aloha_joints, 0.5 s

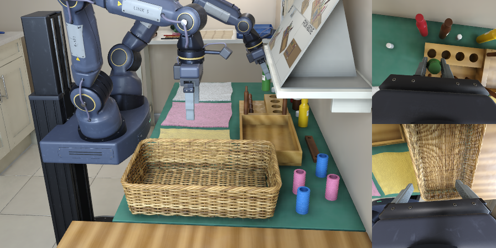R joints 6 7 -10 91 -19 77 -12, 401 -383 230, 0 0 -100, 0 -100 0, 110. L joints -7 36 -9 82 -24 39 14, 630 240 135, 42 2 -91, 4 -100 -1, 33. Torso joints 480. Base. Camera 523 -1398 611, -13 91 -39, 99 12 -4
[-0.123, 0.626, -0.152, 1.428, -0.412, 0.684, 0.243, 0.30, 0.100, 0.123, -0.171, 1.595, -0.325, 1.342, -0.207, 1.00, 0.480, 0.000, 0.000, 0.000]

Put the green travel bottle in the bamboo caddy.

[-0.175, 0.755, -0.144, 1.312, -0.414, 0.692, 0.280, 0.26, 0.100, 0.122, -0.171, 1.595, -0.325, 1.342, -0.208, 1.00, 0.480, 0.000, 0.000, 0.000]
